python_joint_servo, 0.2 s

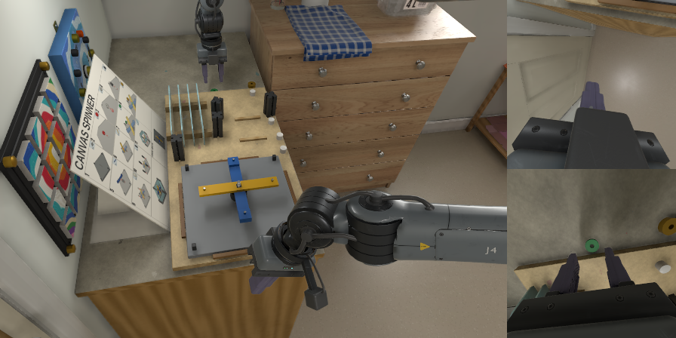R joints 40 62 -107 64 -25 3 8, 279 -560 861, 0 0 -100, -100 0 0, 43. L joints -31 32 -19 115 -4 -57 -50, 292 250 965, 37 0 -93, -93 0 -37, 0. Torso joints 786. Base. Camera 373 506 1572, -16 -65 -74, -98 19 4
right.servo_j([0.707, 1.085, -1.867, 1.121, -0.435, 0.046, 0.133])
right.gripper.move(0.043)
left.servo_j([-0.536, 0.554, -0.332, 2.016, -0.075, -0.988, -0.874])
left.gripper.move(0.000)
torso.move(0.786)
base.move(0.000, 0.000, 0.000)

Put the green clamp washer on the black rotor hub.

right.servo_j([0.660, 1.013, -1.863, 1.010, -0.400, 0.080, 0.134])
left.servo_j([-0.536, 0.553, -0.332, 2.015, -0.076, -0.988, -0.873])
